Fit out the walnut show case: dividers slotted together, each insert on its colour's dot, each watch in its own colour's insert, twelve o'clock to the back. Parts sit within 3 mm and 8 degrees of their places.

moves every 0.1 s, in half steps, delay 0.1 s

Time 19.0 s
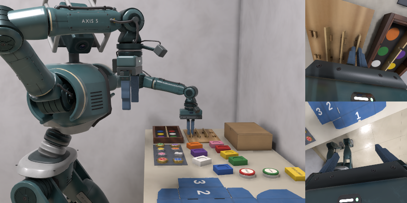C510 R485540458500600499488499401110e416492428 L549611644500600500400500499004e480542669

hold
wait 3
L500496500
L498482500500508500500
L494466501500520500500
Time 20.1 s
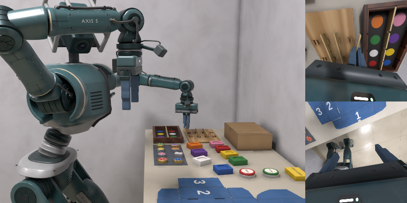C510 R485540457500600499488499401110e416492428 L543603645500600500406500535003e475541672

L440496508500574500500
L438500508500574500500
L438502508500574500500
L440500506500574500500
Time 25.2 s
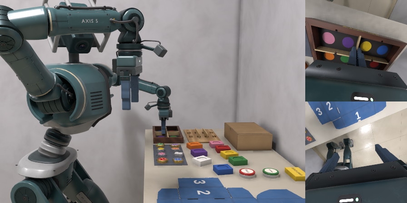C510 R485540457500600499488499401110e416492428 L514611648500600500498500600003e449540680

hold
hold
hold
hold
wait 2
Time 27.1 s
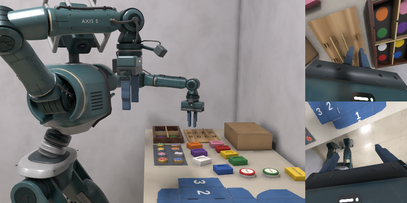C510 R485540457500600499488499401110e416492428 L556602645499600500405500532017e485542666

L578504492500440498500
L554510495502458500500
L529510499502476500500
L512506502
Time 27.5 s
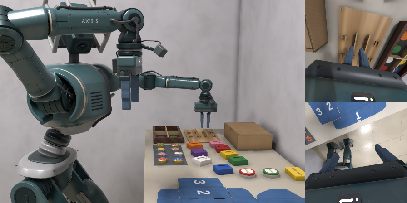C510 R485540457500600499488499401110e416492428 L569603644499600500400499500017e495543657

L502502502
L500500500
hold
hold
L500510502
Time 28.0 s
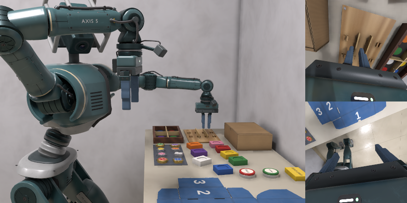C510 R485540457500600499488499401110e416492428 L569603644500600500400500498017e496543656

L500522502
L500528502
L498530500
L500524500
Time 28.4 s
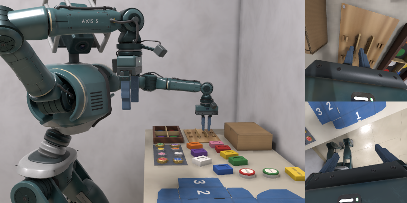C510 R485540458500600499488499401110e416492428 L569608645500600500400500499017e496545656

L500516500500500498483
hold
hold
hold
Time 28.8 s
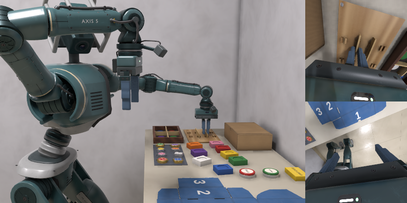C510 R485540458500600499488499401110e416492428 L569611645500600500400500499004e496546656

hold
L500500500
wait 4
L500496500500502500500
L496478499500508500500
L486460498500520500500
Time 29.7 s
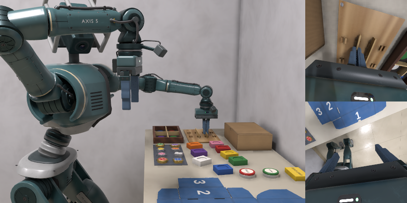C510 R485540458500600499488499401110e416492428 L569610645500600500400500500003e495546656

L457458493500544502500
L429472488500562502500e448482548
L413488486498570500500e434488554
L406496483498574500500e433490550
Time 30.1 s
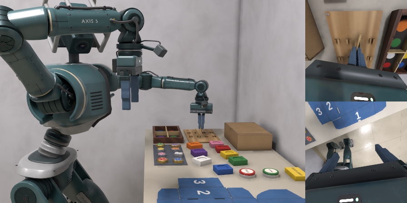C510 R485540457500600499488499401110e416492428 L561603643500600501404500528003e489543663

L404500482500576502500
L406500483500576502500
L403502484500574502500
L405502485500574502500
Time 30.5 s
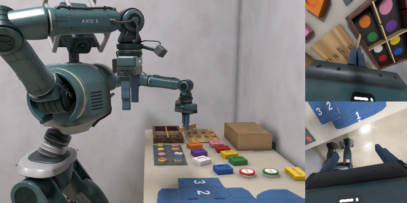C510 R485540457500600499488499401110e416492428 L538603639501600500440500580003e470541674

L407502485500572502500
L415502484500566502500
L435506487500552502500
L459510493500534502500
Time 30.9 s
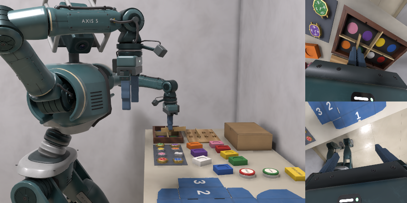C510 R485540458500600499488499401110e416492428 L520603636500600500482500598003e459541678

L480508497500516500500
hold
hold
L500500500
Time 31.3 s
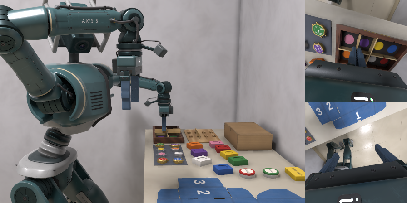C510 R485540457500600499488499401110e416492428 L515604634500600500498500600003e455540679

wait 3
L502506502
L501510504
L502508502
L502504500498500500500
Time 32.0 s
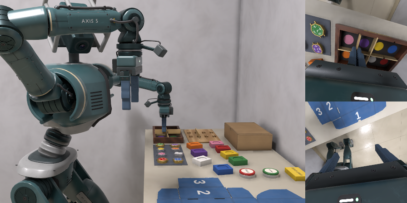C510 R485540458500600499488499401110e416492428 L515605635500600500498500600003e455540679

L501504496
hold
L499504494
L499504494
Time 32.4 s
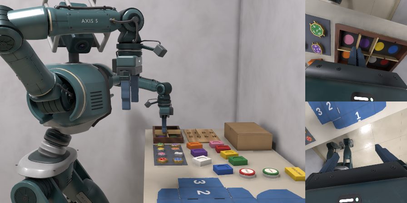C510 R485540457500600499488499401110e416492428 L515605635500600500498500600003e455540679

L499504496
L498502500
L498502502500500502500
hold
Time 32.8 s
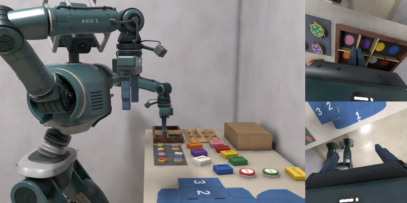C510 R485540458500600499488499401110e416492428 L515606634500600500498500600003e455541679

L499500504
L499500506
L501500504
L502502500
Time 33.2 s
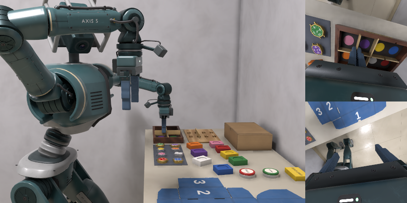C510 R485540457500600499488499401110e416492428 L514606635500600499498501600003e455541679

L502502498
L501502496
L500502498
L500504500
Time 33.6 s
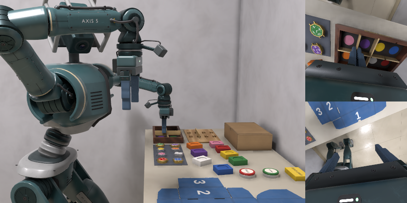C510 R485540458500600499488499401110e416492428 L515606634500600500498500600003e456541679

hold
hold
hold
L500506500
L500510500
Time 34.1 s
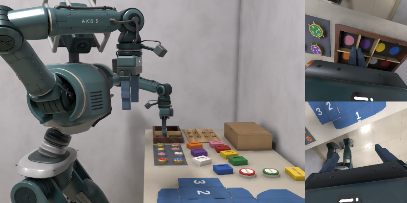C510 R485540457500600499488499401110e416492428 L515607634500600500498500600003e456541679

L500512500
L500512500
L500510500
L500510500
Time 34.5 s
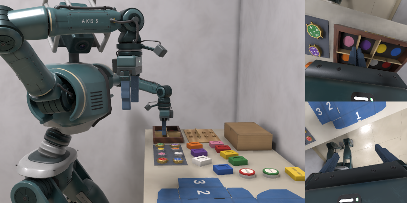C510 R485540457500600499488499401110e416492428 L515610634500600500498500600003e456541679

L500510500
L500506500
L500504500
hold
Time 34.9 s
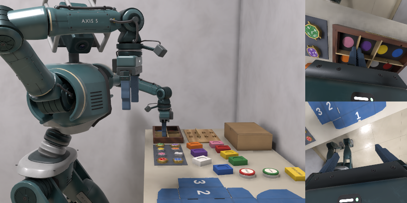C510 R485540457500600499488499401110e416492428 L515611634500600500498500600003e456541679

hold
L500504500500500500511
L500502500
hold
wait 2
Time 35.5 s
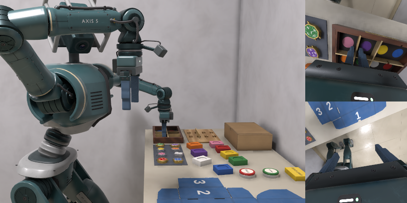C510 R485540458500600499488499401110e416492428 L515611634500600500498500600014e456541678

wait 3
L500488500500496500503
L502470500500490500500
L517460505500472500500
L543460509500448500500
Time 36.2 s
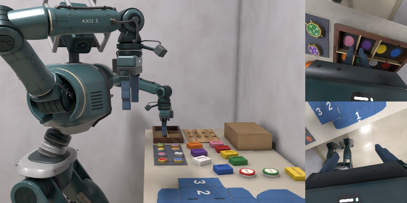C510 R485540458500600499488499401110e416492428 L515607635500600500492500600017e457541678

L565472513500432500500
L574486516500426500500
L578496517500424500500e556500483
L578500517500424500500e558500477
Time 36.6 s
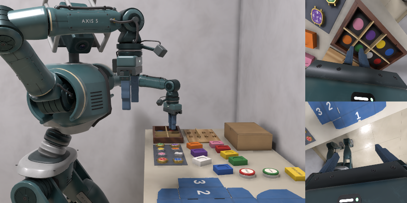C510 R485540457500600499488499401110e416492428 L530602638500600500444500583017e467541675

L578500517500426500500e557502475
L578500517500426500500e555504472
L579500515502426498500e553500470
L577500515502428498500
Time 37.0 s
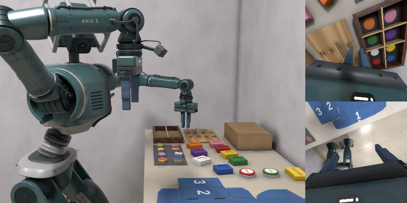C510 R485540458500600499488499401110e416492428 L547602642499600499408500539017e480542669

L563504512500440500500
L543510509500458500500
L523510506500478498500
L510504504500492498500
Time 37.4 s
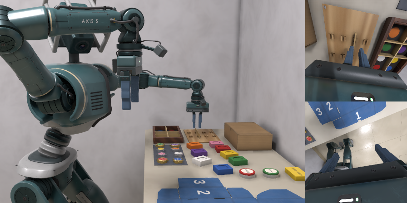C510 R485540458500600499488499401110e416492428 L559603644499600500400499500017e487543664

hold
hold
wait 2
L498512500
L498522500
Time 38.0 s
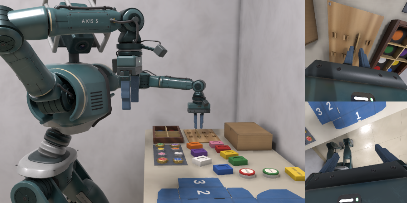C510 R485540458500600499488499401110e416492428 L559603644500600500400500498017e487543664

L500530502
L500530500
L500524500
L500516500502500500483
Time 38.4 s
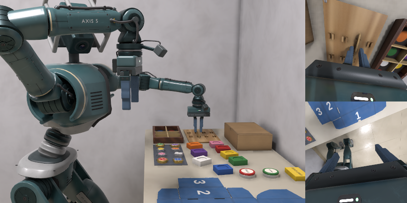C510 R485540458500600499488499401110e416492428 L559610644500600500400500499017e488545663

L500508500
L500502498500500500500
hold
L500500500
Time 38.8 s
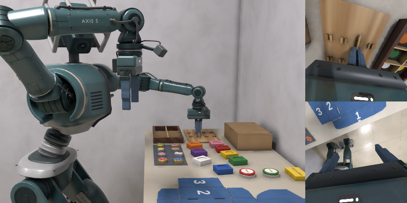C510 R485540457500600499488499401110e416492428 L559611644500600500400500499003e488545663

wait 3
L500496500500498500500
L498480502500492500500
L493464505500480500500
L473462514500456500500
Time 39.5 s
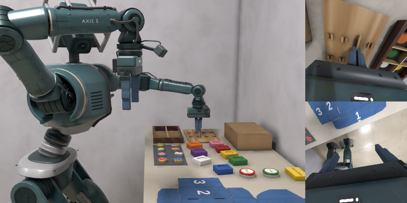C510 R485540458500600499488499401110e416492428 L559607645500600500400500491004e487544664

L456470523500438500500
L445482529500430500500
L440492531500426502500
L438498530500424502500
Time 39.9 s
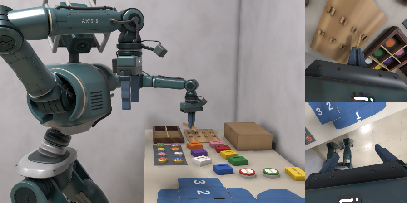C510 R485540458500600499488499401110e416492428 L547603651500600501417500444003e476543671

L438500532500424500500
L438502532500426500500
L438502532500426500500
L440500531500428502500
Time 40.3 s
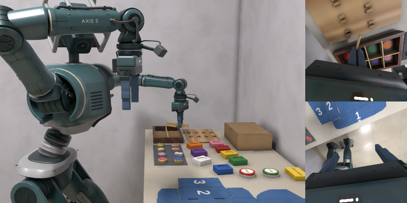C510 R485540458500600499488499401110e416492428 L533603657500600501461501408003e462541677

L445500528498432502500
L458504522498448500500
L473508514500468500500
L489508506502484502500
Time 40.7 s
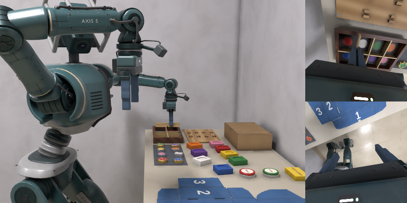C510 R485540458500600499488499401110e416492428 L524603662500600500497500400003e453540679

hold
L500500500500500500500
hold
hold
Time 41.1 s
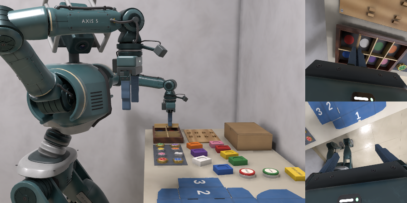C510 R485540458500600499488499401110e416492428 L523604662500600500502500400003e452540679

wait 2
L500506498
L498512498
L498510500
L498506502
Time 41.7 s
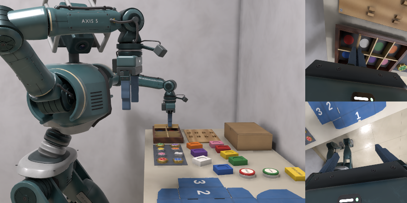C510 R485540458500600499488499401110e416492428 L523606662500600500502500400003e452540679

L499502504
L499502504
L499502506
hold
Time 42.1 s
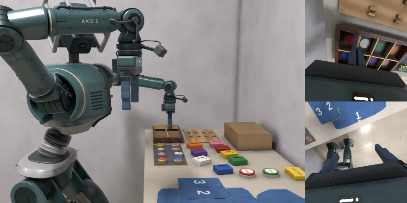C510 R485540457500600499488499401110e416492428 L523606663500600500502500400003e452540679

L501502504
L504502503
L502502500
L502502498
